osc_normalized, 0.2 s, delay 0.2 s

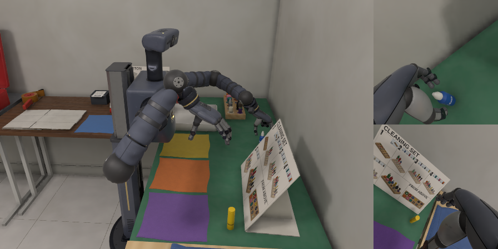R 299 -419 356, 0 0 -100, 100 0 0, 96, tips 15 -12 123, 21 106 124, 4 106 125, -13 107 122, -28 104 102. L 586 156 73, 0 0 -100, -100 0 0, 49, tips 15 -15 125, 23 -79 126, 6 -78 125, -10 -40 66, -21 -39 59. Base. Camera 299 -1293 842, -7 89 -45, 100 8 -1

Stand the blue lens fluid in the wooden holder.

[0.000, 0.000, 0.000, 0.000, 0.000, 0.000, -1.00, 0.000, 0.000, 0.000, 0.000, 0.000, 0.000, 0.000, 0.000, 0.000, 0.000, 0.000, 0.000, 0.000, 0.000, 0.000, -0.001, 0.000, -0.031, 0.000, 0.000, 0.000, -0.02, 0.000, 0.000, 0.000, 0.000, 0.000, 0.000, 0.000, 0.000, 0.000, 0.000, 0.000, 0.000, 0.000, 0.000, 0.000, 0.000, 0.000, 0.000]
